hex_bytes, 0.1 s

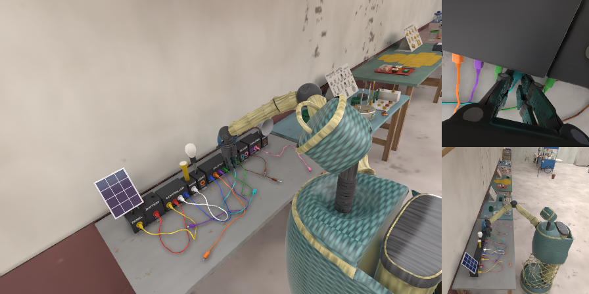R -65 919 1251, 1 100 0, 75 -1 66, 17. Base. Camera 976, -7 52 85, 99 14 0

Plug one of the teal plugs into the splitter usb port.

8018048007FD7FF808BE1800800800
